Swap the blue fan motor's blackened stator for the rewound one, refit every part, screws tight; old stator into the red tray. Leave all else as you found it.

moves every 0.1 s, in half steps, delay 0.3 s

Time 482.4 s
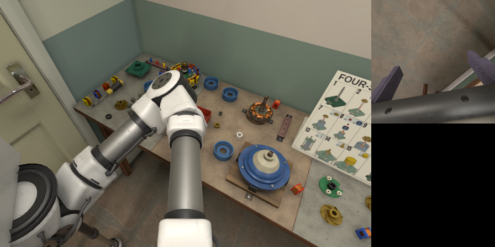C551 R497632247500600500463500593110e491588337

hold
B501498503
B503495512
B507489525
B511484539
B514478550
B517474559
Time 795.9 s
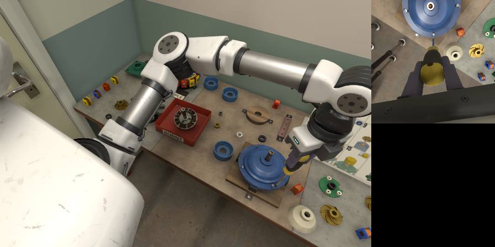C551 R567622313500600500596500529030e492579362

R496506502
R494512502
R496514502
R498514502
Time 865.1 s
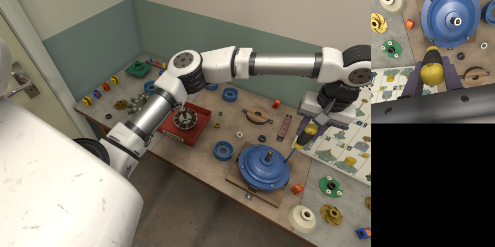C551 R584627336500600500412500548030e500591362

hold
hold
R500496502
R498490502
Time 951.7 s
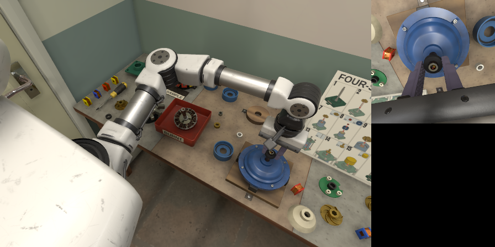C551 R564651333501600500416500554030e483597373

R498532500
R498532500
R498532500
R498532500
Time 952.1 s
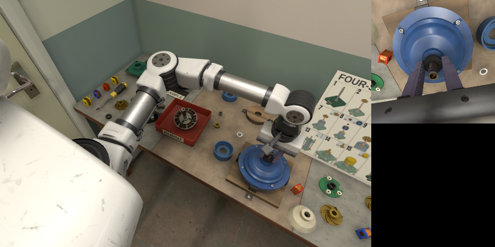C551 R564654333501600500416501554030e483599374

R498534500
hold
hold
R498524500500500502512
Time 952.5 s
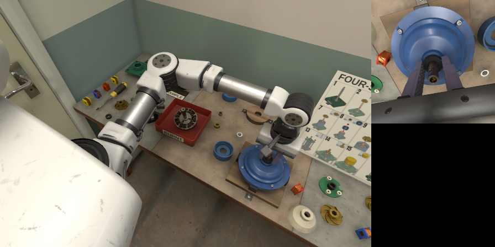C551 R564655333501600500416501554030e483600374

R498514500
R498512500
hold
hold
hold
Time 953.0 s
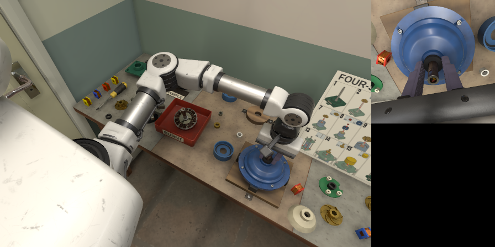C551 R564655333501600500416501554030e483600374

hold
hold
hold
hold
R502492500
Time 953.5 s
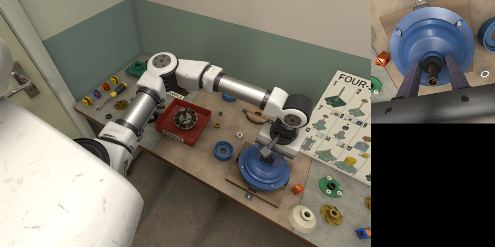C551 R564656333501600500416501554042e483600374

R502476500500500502500
R502446500
R502426496500500500503
R516426477500500500500
R531444452
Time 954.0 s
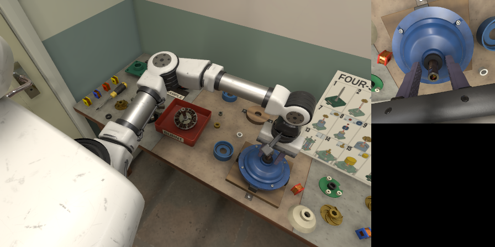C551 R564651333500600500416500554042e483598373

R547470427
R556488416
R558500412
R558504412
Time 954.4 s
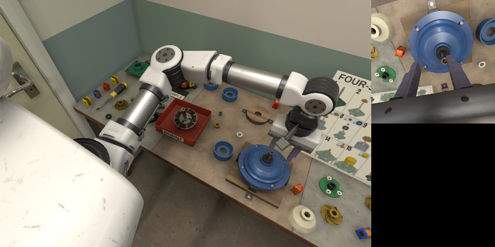C551 R570639324500600500416500554045e491591368

R556512412
R554522415
R545550433
R533576452
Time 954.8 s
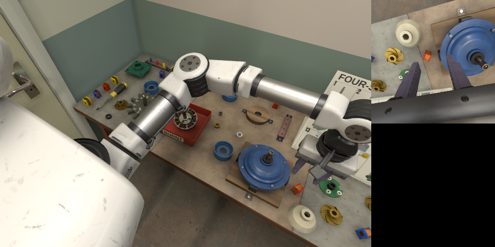C551 R583640303500600500416500554045e507591356

R518590473
R505586488
R500566498
R500542500
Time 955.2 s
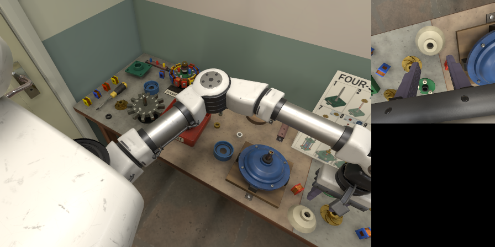C551 R589655294499600500416500554045e516598348

R500520500
R498506500
hold
hold
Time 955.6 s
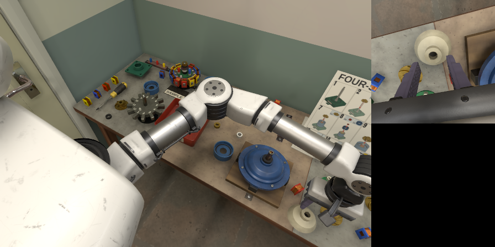C551 R589663294500600500416500554045e517603349

R500510500
R500520500
R498530498
R498534498
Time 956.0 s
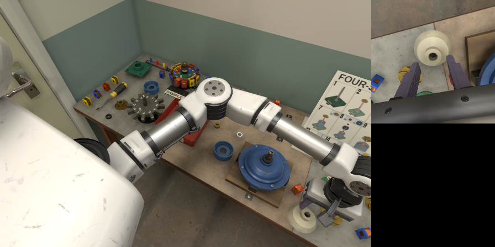C551 R589664294500600500416500554045e516603349

R500532500
R500522500502500500482
R500512500
R500506500
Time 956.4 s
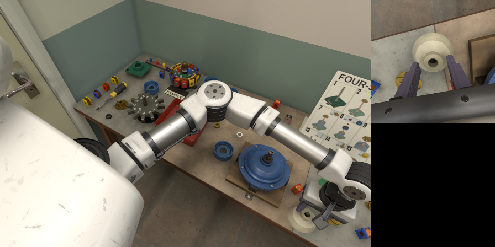C551 R589671294500600500416500554045e517606350

hold
hold
hold
hold
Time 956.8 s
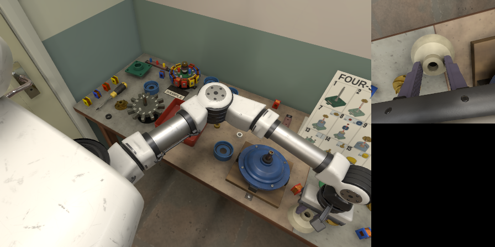C551 R589672294500600500416500554032e517607349

R500500500500500500492
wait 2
R500488500
R500470500
R500444500
R500422500
R502404500
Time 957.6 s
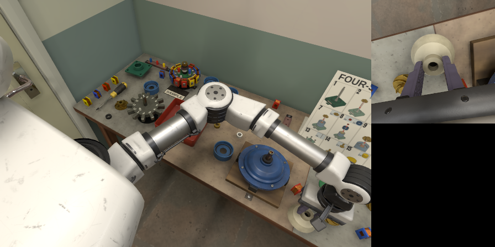C551 R589668294500600500416500554032e517606349

R500396502
R495396508
R489402519
R475416542
